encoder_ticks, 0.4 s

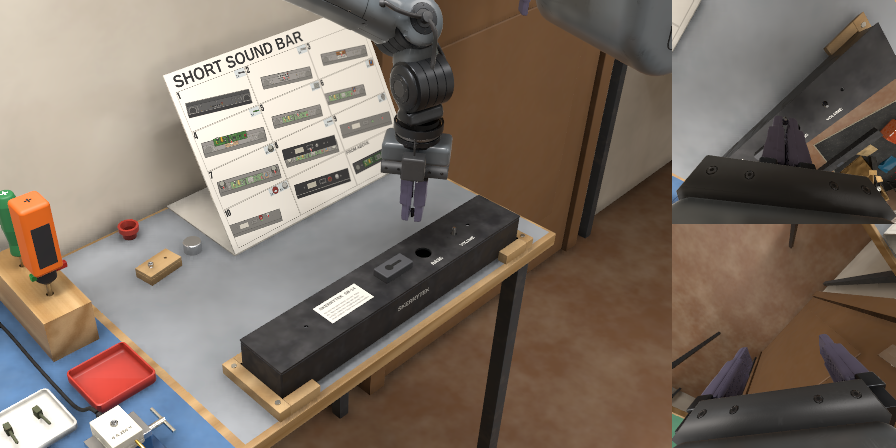R joints 31 1 15 79 -19 -111 25, 580 -331 237, 0 0 -100, 36 93 0, 94. L joints 75 33 -123 122 -60 -32 -44, 261 156 117, 0 0 -100, -61 -79 0, 8. Torso joints 743. Base. Camera -614 724 835, 73 -37 -58, -45 -89 0
2401,2064,2220,2952,1837,786,2329,94,2898,2419,651,3431,1368,1687,1551,8,743,0,0,2048

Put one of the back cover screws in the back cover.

2400,2063,2220,2951,1837,787,2329,94,2911,2235,653,3386,1335,1721,1378,0,744,0,0,2048
